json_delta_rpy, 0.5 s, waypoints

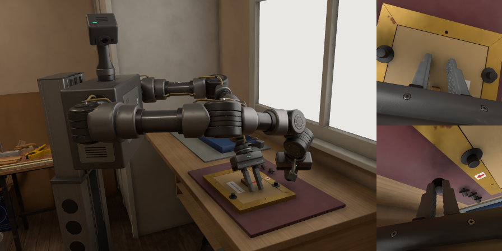R 692 -46 55, 4 56 -83, -100 7 -1, 12. L 562 -107 42, 25 -51 -83, -90 -44 0, 26. Base. Camera 414 -1068 556, -7 96 -28, 100 6 -5

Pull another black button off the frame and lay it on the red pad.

{"right": {"position": {"x": 4.3, "y": 0.4, "z": -23.7}, "rotation": {"roll": 0.5, "pitch": 0.0, "yaw": -0.3}, "grip": 0.00}, "left": {"position": {"x": -0.3, "y": -1.4, "z": -17.0}, "rotation": {"roll": 0.9, "pitch": 0.7, "yaw": -0.1}}, "base": {"forward": -0.1, "left": 0.0, "turn_left": 0.0}}
